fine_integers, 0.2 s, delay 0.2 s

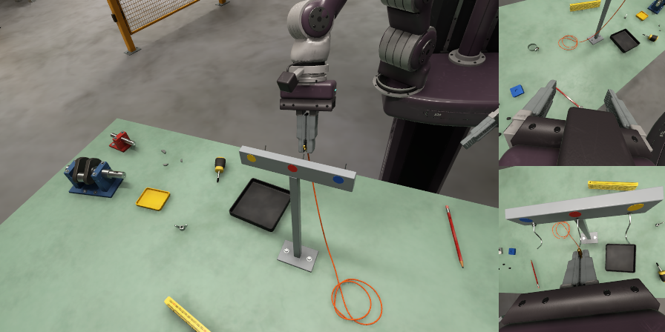R 412 -404 313, 44 1 -90, -12 -99 -7, 5. L 333 -43 227, 38 -64 -67, -86 -51 0, 94. Camera 874 -365 752, -65 -23 -72, -20 97 -13
41244,-40413,31339,-30113,2067,-6931,526,33312,-4273,22658,22226,-12586,9874,9400

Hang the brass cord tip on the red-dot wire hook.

41539,-40301,31127,-30115,2076,-6934,8,33304,-4298,22656,22220,-12584,9885,9400
